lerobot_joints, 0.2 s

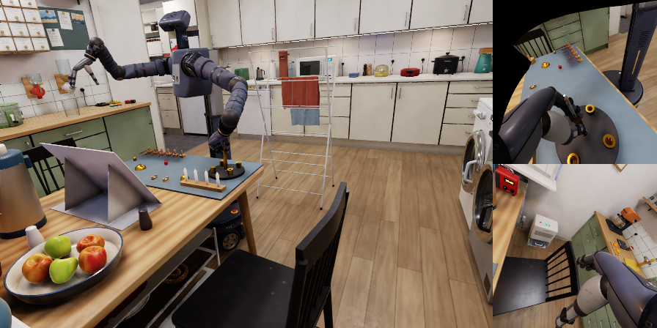R joints 85 19 -57 90 49 -103 55, 608 -59 1187, 0 0 -100, 100 0 0, 96, tips 15 -12 123, 21 106 124, 4 106 125, -13 107 122, -28 104 102. L joints -39 66 35 55 107 -105 -101, 166 633 869, -32 -18 -93, -50 87 0, 8, tips 14 -34 124, 24 -56 126, 6 -57 125, -10 -42 56, -22 -41 51. Torso joints 739. Base. Camera 718 1753 1270, -48 -80 -35, -84 53 -7
{"right_j1.pos": 84.9, "right_j2.pos": 18.6, "right_j3.pos": -56.9, "right_j4.pos": 90.3, "right_j5.pos": 49.3, "right_j6.pos": -103.3, "right_j7.pos": 54.8, "right_grip.pos": 100, "right_thumb_x.pos": 14.9, "right_thumb_y.pos": -12.1, "right_thumb_z.pos": 123.1, "right_index_x.pos": 21.1, "right_index_y.pos": 105.6, "right_index_z.pos": 124.2, "right_middle_x.pos": 4.0, "right_middle_y.pos": 106.3, "right_middle_z.pos": 125.3, "right_ring_x.pos": -12.5, "right_ring_y.pos": 106.7, "right_ring_z.pos": 121.6, "right_little_x.pos": -28.2, "right_little_y.pos": 104.4, "right_little_z.pos": 102.2, "left_j1.pos": -38.9, "left_j2.pos": 65.8, "left_j3.pos": 35.2, "left_j4.pos": 54.9, "left_j5.pos": 107.4, "left_j6.pos": -104.6, "left_j7.pos": -101.1, "left_grip.pos": 8, "left_thumb_x.pos": 13.7, "left_thumb_y.pos": -34.2, "left_thumb_z.pos": 124.2, "left_index_x.pos": 24.2, "left_index_y.pos": -56.2, "left_index_z.pos": 126.0, "left_middle_x.pos": 6.0, "left_middle_y.pos": -57.5, "left_middle_z.pos": 125.2, "left_ring_x.pos": -9.9, "left_ring_y.pos": -42.0, "left_ring_z.pos": 56.2, "left_little_x.pos": -21.9, "left_little_y.pos": -41.4, "left_little_z.pos": 51.1, "t1.pos": 739.5, "forward.pos": 0.0, "left.pos": 0.0, "turn_left.pos": 0.0}

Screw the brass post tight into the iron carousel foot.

{"right_j1.pos": 84.9, "right_j2.pos": 18.6, "right_j3.pos": -56.9, "right_j4.pos": 90.4, "right_j5.pos": 49.4, "right_j6.pos": -103.4, "right_j7.pos": 54.9, "right_grip.pos": 100, "right_thumb_x.pos": 14.9, "right_thumb_y.pos": -12.0, "right_thumb_z.pos": 123.1, "right_index_x.pos": 21.1, "right_index_y.pos": 105.6, "right_index_z.pos": 124.3, "right_middle_x.pos": 3.9, "right_middle_y.pos": 106.3, "right_middle_z.pos": 125.3, "right_ring_x.pos": -12.6, "right_ring_y.pos": 106.7, "right_ring_z.pos": 121.6, "right_little_x.pos": -28.2, "right_little_y.pos": 104.3, "right_little_z.pos": 102.2, "left_j1.pos": -39.3, "left_j2.pos": 75.5, "left_j3.pos": 19.5, "left_j4.pos": 59.6, "left_j5.pos": 108.7, "left_j6.pos": -104.6, "left_j7.pos": -121.0, "left_grip.pos": 0, "left_thumb_x.pos": 15.9, "left_thumb_y.pos": -51.5, "left_thumb_z.pos": 118.4, "left_index_x.pos": 22.3, "left_index_y.pos": -45.3, "left_index_z.pos": 121.8, "left_middle_x.pos": 5.7, "left_middle_y.pos": -47.7, "left_middle_z.pos": 120.4, "left_ring_x.pos": -10.0, "left_ring_y.pos": -41.9, "left_ring_z.pos": 56.1, "left_little_x.pos": -21.1, "left_little_y.pos": -40.6, "left_little_z.pos": 51.8, "t1.pos": 739.3, "forward.pos": 0.1, "left.pos": 0.0, "turn_left.pos": 0.0}
